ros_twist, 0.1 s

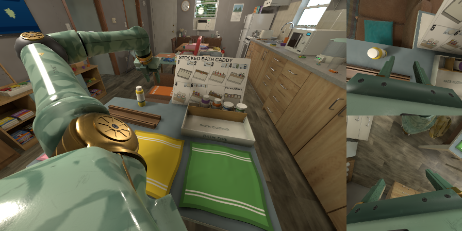R 400 -286 238, 0 0 -100, 0 100 0, 110. L 342 683 183, 29 26 -92, 70 -71 1, 50. Base. Head 62 38. Camera 141 76 434, 37 70 -61, 88 -47 0

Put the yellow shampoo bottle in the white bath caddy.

right_twist: {linear: {x: 0.000, y: 0.000, z: 0.000}, angular: {x: 0.00, y: 0.00, z: 0.00}}
right_gripper: {position: 0.110}
left_twist: {linear: {x: -0.104, y: 0.115, z: -0.008}, angular: {x: -0.01, y: -0.03, z: 0.22}}
left_gripper: {position: 0.050}
cmd_vel: {linear: {x: 0.000, y: 0.000}, angular: {z: 0.00}}
head: {pan: 0.00, tilt: 0.00}
